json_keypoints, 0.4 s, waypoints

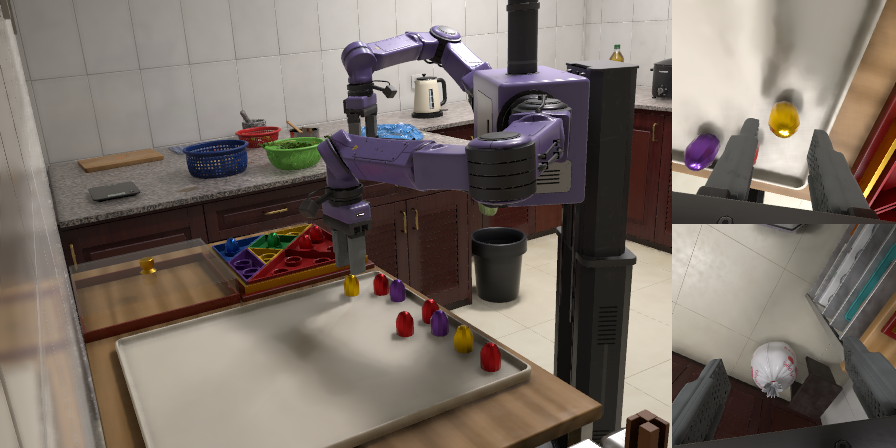R 400 -245 200, 0 0 -100, 36 93 0, 94. L 425 273 69, 0 0 -100, 57 -82 0, 42. Base. Camera 348 1365 502, 8 -95 -31, -99 -6 -8
{"right": {"points": [400.2, -245.4, 320.0, 379.6, -298.3, 199.9, 421.0, -192.1, 200.1]}, "left": {"points": [425.3, 273.5, 188.8, 442.9, 248.1, 68.8, 407.4, 298.8, 68.8]}, "base": [0.0, 0.0, 0.000]}

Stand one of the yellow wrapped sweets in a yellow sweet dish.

{"right": {"points": [400.1, -245.4, 320.1, 379.4, -298.3, 200.0, 420.9, -192.1, 200.2]}, "left": {"points": [426.3, 274.2, 158.0, 443.8, 248.8, 38.0, 408.3, 299.5, 38.0]}}
